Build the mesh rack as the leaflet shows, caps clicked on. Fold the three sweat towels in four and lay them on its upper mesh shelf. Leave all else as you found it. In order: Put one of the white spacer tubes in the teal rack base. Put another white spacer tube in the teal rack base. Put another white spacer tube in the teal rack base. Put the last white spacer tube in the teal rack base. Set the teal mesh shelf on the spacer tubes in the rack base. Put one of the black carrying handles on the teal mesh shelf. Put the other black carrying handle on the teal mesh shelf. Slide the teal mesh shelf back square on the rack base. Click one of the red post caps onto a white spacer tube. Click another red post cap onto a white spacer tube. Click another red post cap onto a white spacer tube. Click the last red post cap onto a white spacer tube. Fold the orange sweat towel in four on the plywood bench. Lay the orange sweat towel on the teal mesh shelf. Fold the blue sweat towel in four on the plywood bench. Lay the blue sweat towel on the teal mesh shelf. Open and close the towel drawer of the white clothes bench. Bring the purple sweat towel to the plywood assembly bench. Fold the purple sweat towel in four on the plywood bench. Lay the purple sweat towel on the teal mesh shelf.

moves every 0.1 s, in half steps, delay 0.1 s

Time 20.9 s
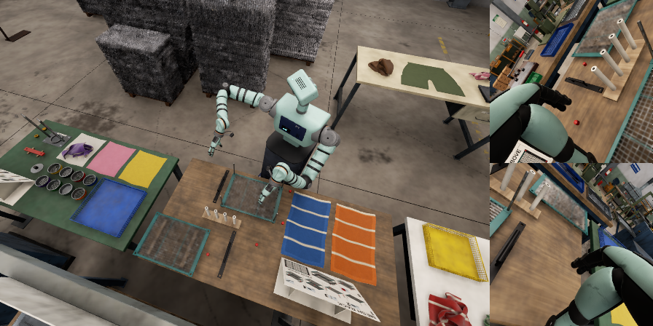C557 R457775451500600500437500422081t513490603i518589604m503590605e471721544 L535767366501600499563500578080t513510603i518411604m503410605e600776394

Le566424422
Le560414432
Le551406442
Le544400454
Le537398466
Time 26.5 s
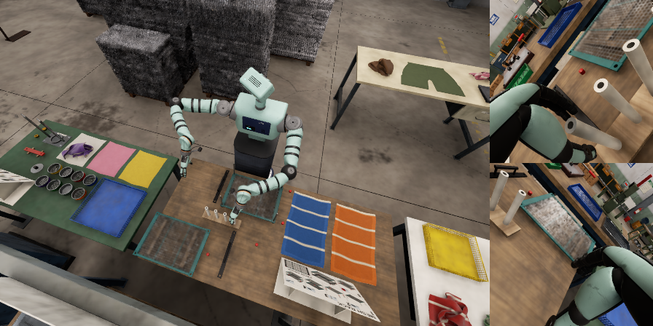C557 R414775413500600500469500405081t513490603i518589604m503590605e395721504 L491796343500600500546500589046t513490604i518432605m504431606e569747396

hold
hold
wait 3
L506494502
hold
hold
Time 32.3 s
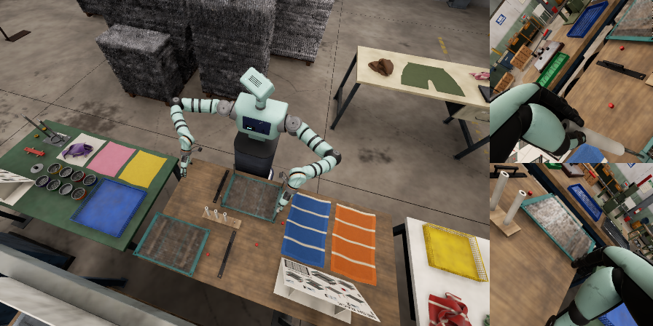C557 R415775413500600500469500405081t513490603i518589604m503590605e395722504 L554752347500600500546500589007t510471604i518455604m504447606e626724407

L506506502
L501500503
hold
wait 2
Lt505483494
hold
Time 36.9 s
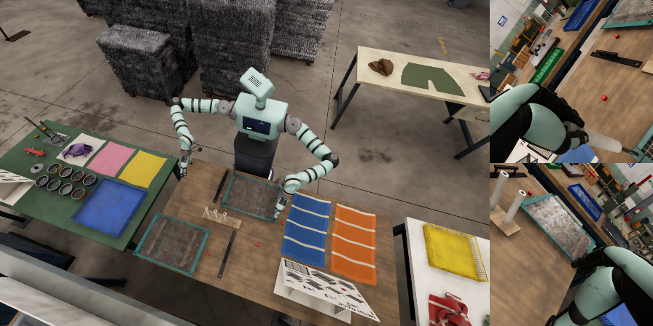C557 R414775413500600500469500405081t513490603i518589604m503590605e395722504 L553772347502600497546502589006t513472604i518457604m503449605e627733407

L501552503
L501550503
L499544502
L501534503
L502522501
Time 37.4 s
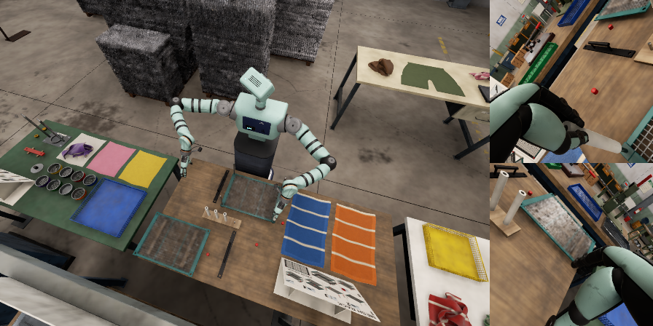C557 R414775413500600500469500405081t513490603i518589604m503590605e395722504 L553786347501600497546502589006t513472604i518457604m503449605e627740408

L502512501
L501504503t500483494i499504499m501513493
hold
hold
hold
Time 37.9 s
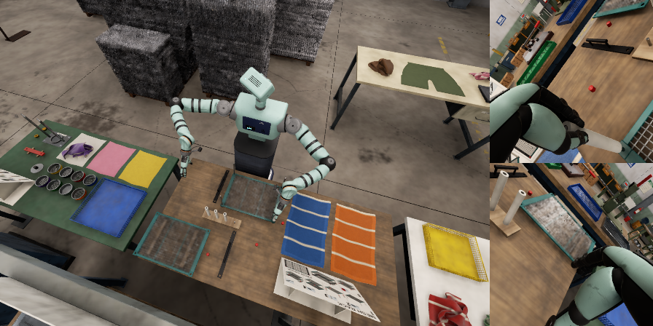C557 R414775413500600500469500405081t513490603i518589604m503590605e395722504 L553789347501600497546502589006t513472604i518456605m503449605e627742408

L501498503
L501500503
L502504501
L502506501
L501506503
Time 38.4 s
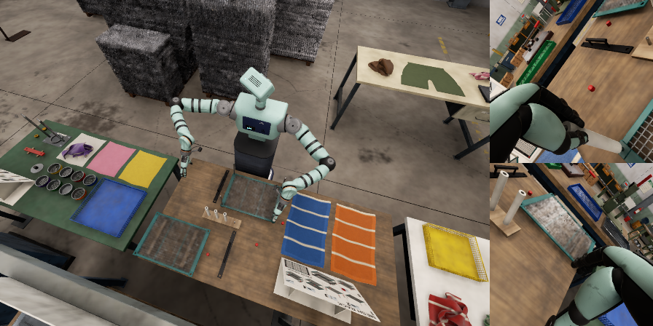C557 R414775413500600500469500405081t513490603i518589604m503590605e395722504 L553790347501600497546502589006t513472604i518457605m503449605e627743408

L501506503
L502506501
L502506501
L501508503
L501508503
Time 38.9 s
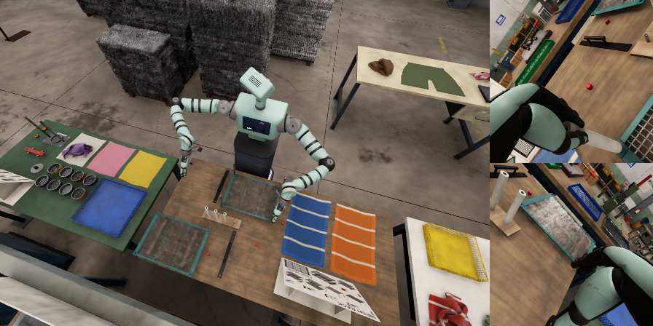C557 R414775413500600500469500405081t513490603i518589604m503590605e395722504 L553793347501600497546502589006t513472604i518457605m503449605e626744409

L502504501
L502502501
L501502503
hold
hold
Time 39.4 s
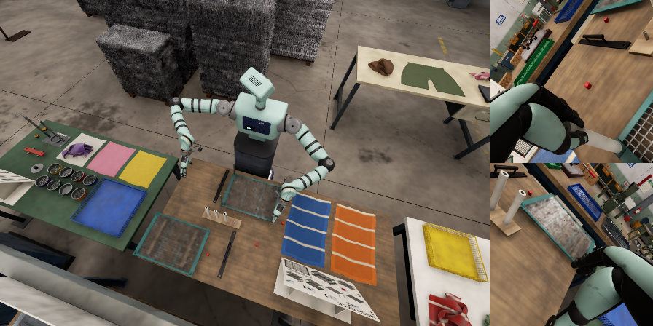C557 R414775413500600500469500405081t513490603i518589604m503590605e395722504 L553795347502600497546502589006t512472604i518457605m504449605e626745409

hold
Lt500491497i500501499m500507497
L502498501t501500500i500501500m500501500
Lt500501500i500499500m500499500
Lt500502500i500498500m501499500
Lt500502500i500497500m500498500
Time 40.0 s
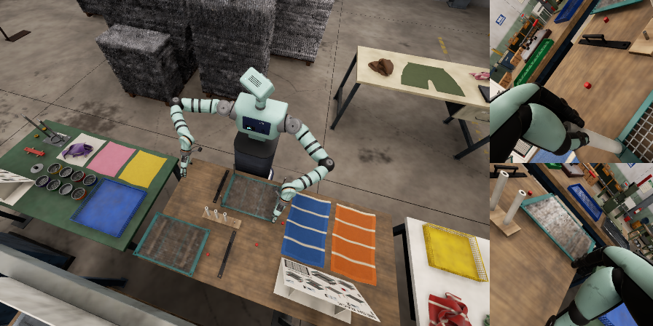C557 R414775413500600500469500405081t513490603i518589604m503590605e395722504 L553795347501600497546502589009t513474605i518456605m503447606e626746409

Lt500502500i500497500m500498500
Lt500507500i500486500m500491499
Lt500512500i500479500m500487500
Lt500514500i499478500m500486500
Lt500510500i500488500m500492500
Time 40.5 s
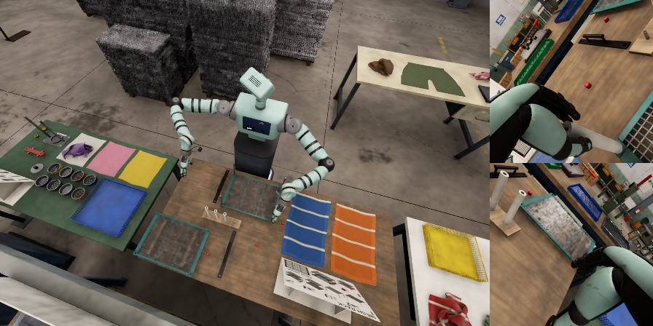C557 R414775413500600500469500405081t513490603i518589604m503590605e395722504 L553795347501600497546502589032t513483605i518439605m503437605e626746409

hold
hold
hold
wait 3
L499484502
L501468503
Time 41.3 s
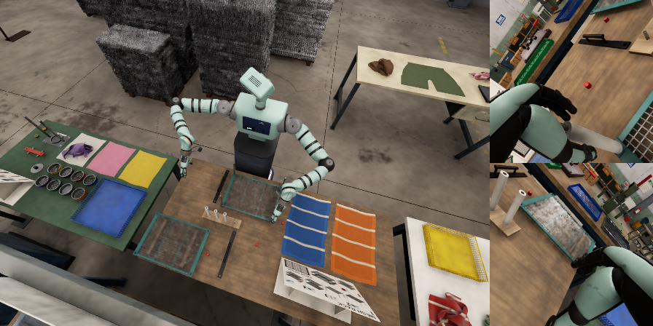C557 R414775413500600500469500405081t513490603i518589604m503590605e395722504 L553795347501600497546502589046t512490605i518431605m503431605e626746409

L501450503
L499436502
L492432503
L480434502
L455458503
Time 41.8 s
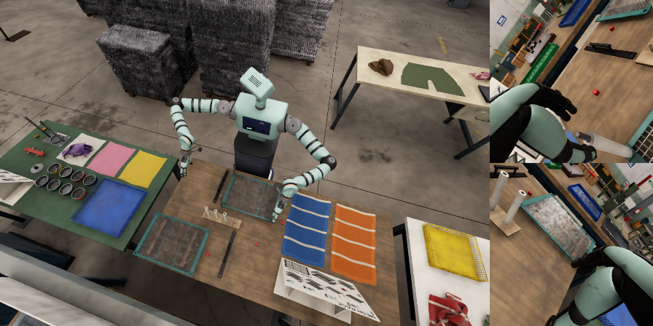C557 R414775413500600500469500405081t513490603i518589604m503590605e395722504 L552782347501600497546502589046t512490605i518431605m503431605e626739408

L436484503
L428496501
L425498503502500501500
L427498503
L427498503
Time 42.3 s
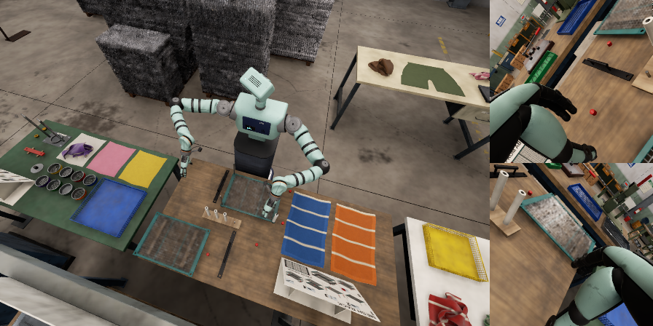C557 R414775413500600500469500405081t513490603i518589604m503590605e395722504 L535777347501600498546501589046t512490605i518431605m503431605e613739400

L427498503499500502500
L429500504
L427498503
L427498503
L427498503501500503500
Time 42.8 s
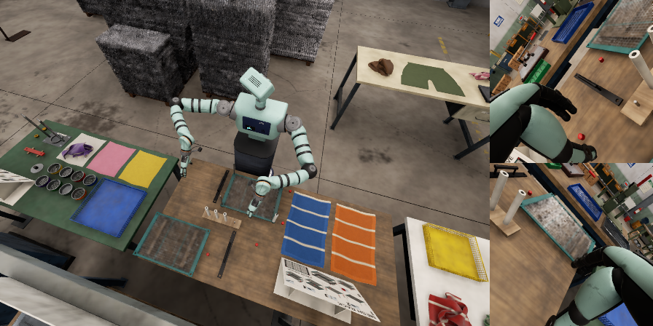C557 R414775413500600500469500405081t513490603i518589604m503590605e395721504 L514777347501600498546501589046t512490605i518431605m503431605e594741395

L429498502
L429498504
L429498504500500500500
L429498502
L429500502
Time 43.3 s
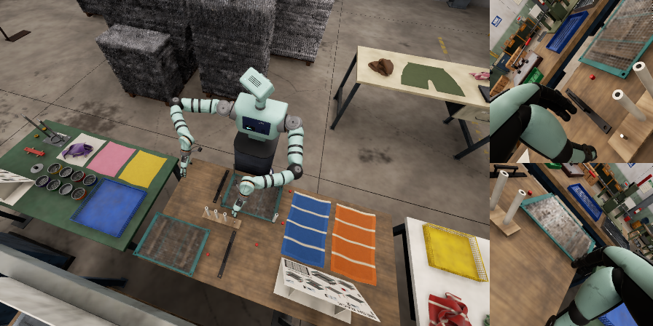C557 R414775413500600500469500405081t513490603i518589604m503590605e395721504 L493778348501600500546500589046t512490605i518431605m503431605e574741394

L433510504499500502500
L445524502
L467544501
L491560501499500502500e482524512
L504560502e495524507
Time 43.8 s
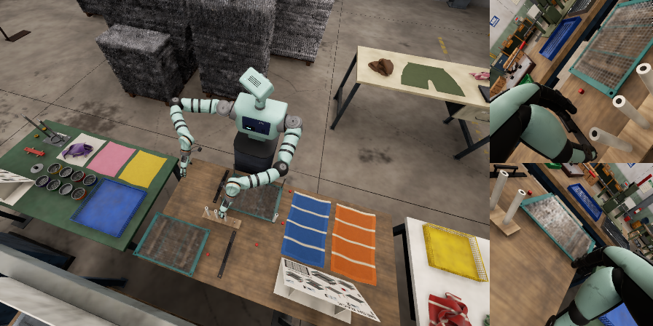C557 R414775413500600500469500405081t513490603i518589604m503590605e395721504 L476784348501600500546500589046t512490605i518431605m503431605e556742398

L506548502
L504532502
L504518502
hold
L503500503
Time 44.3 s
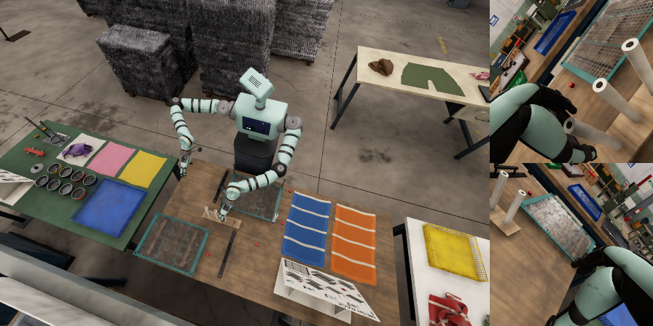C557 R414775413500600500469500405081t513490603i518589604m503590605e395722504 L476796348500600500546500589046t512490605i518431605m503431605e555747400

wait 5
L504496502
hold
hold
Lt500496500i500503501m500503500
Lt500494500i500505501m500505500
Lt500494500i500505500m500505500
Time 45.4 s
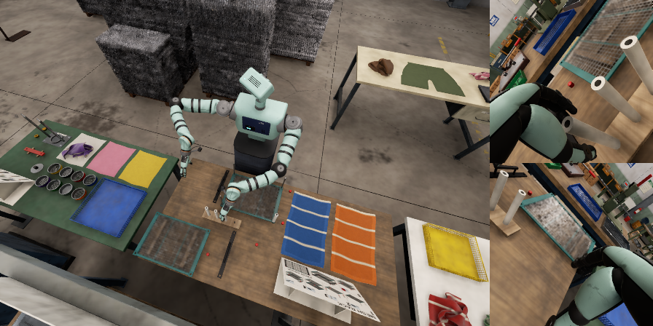C557 R414775413500600500469500405081t513490603i518589604m503590605e395722504 L476797348500600500546500589043t513489605i518432605m503433605e555747400

Lt500495500i500505500m500505500
Lt500495500i500506500m500505500
Lt500495500i500505500m500505500
Lt500495500i500506500m500505500
Lt500495500i500506500m500505500
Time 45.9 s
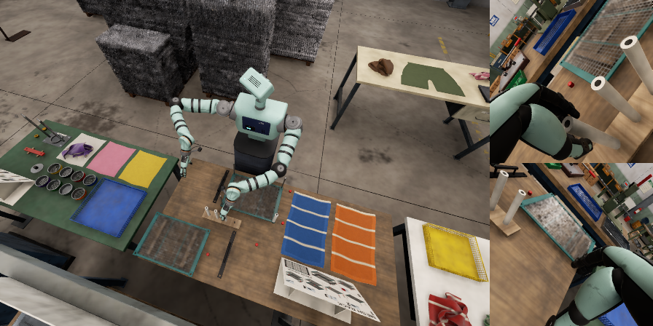C557 R414775413500600500469500405081t513490603i518589604m503590605e395722504 L476797348500600500546500589028t513481605i518441606m503441605e555747400

Lt500495500i500506500m500505500
Lt500495500i500506500m500505500
Lt500495500i500506500m500505500
Lt500494500i500506500m500505500
Lt500499500i500501500m500505500
